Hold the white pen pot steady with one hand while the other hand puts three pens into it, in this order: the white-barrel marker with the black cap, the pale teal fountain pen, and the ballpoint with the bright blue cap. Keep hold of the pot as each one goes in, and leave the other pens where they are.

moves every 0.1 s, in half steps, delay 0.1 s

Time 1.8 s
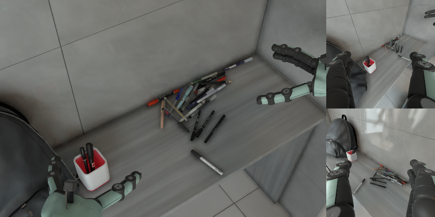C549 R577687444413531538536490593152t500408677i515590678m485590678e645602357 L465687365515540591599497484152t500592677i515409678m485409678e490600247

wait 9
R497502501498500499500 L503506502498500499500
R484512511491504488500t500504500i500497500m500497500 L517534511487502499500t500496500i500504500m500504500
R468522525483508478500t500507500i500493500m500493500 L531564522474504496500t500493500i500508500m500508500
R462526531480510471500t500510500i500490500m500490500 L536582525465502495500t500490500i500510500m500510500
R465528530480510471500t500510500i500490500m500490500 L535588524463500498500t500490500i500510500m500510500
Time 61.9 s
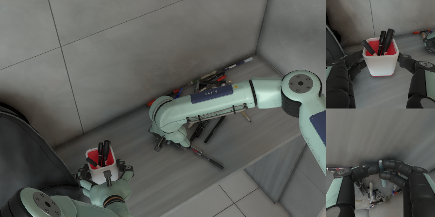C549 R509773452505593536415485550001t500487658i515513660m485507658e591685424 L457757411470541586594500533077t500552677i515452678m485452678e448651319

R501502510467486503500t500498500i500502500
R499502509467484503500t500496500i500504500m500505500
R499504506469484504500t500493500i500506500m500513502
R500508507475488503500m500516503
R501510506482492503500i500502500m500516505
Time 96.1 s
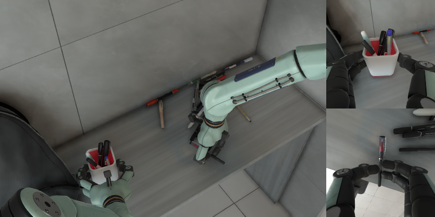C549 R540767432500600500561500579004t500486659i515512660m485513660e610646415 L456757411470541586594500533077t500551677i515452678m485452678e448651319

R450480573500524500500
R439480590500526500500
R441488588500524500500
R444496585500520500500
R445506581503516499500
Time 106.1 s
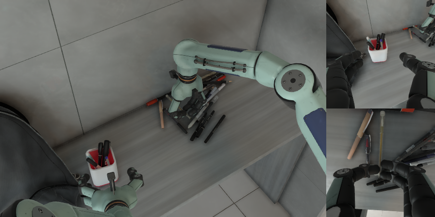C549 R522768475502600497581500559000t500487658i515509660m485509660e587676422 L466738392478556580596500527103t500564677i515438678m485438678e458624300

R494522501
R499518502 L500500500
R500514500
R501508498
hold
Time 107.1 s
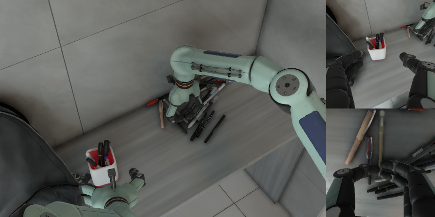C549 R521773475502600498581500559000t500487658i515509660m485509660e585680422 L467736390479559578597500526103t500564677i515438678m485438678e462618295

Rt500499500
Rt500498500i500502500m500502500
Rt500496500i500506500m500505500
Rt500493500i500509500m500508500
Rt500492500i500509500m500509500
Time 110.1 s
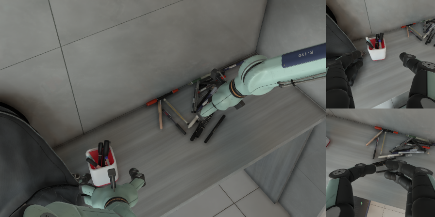C549 R539735455462585536570501572020t500478659i515521660m485521660e635630402 L467736390479559578597500526103t500564677i515438678m485438678e462618295

R507488500515494517500e535498489
R506492499513494513500e536510499
hold
hold
hold
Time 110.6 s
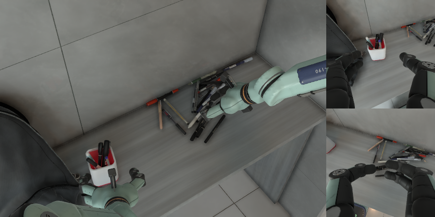C549 R540732455452577542566500575020t500478659i515521660m485521660e642628399 L467736390479559578597500526103t500564677i515438678m485438678e462618296

hold
R502500501
hold
hold
hold
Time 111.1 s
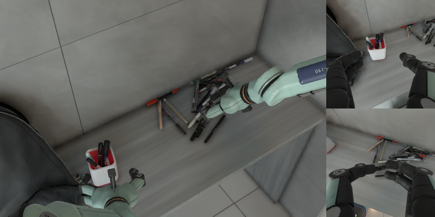C549 R540732455452577542566500575020t500478659i515521660m485521660e642629399 L467736390479559578597500526103t500564677i515438678m485438678e462618296

hold
hold
hold
hold
hold
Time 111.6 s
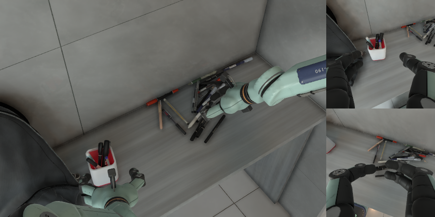C549 R540732455452577542566500575020t500478659i515521660m485521660e642629399 L467736390479559578597500526103t500564677i515438678m485438678e462618296

done
